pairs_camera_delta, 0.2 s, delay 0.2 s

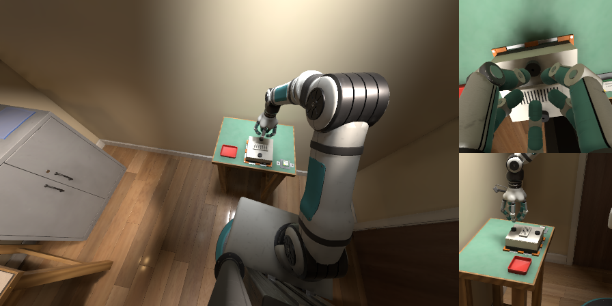R 197 -114 877, 0 51 86, 27 83 -49, 32, tips 0 -24 147, 23 -7 147, 14 19 146, -14 19 146, -23 -7 147. Camera 834, 0 -51 -86

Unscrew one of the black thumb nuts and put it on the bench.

position x=-1 y=+12 z=+30 rotation rx=+0.2 ry=+0.2 rz=-0.1 index index_x=+0 index_y=+0 index_z=+0 middle middle_x=+0 middle_y=+0 middle_z=+0 ring ring_x=+0 ring_y=+0 ring_z=+0 little little_x=+0 little_y=+0 little_z=+0
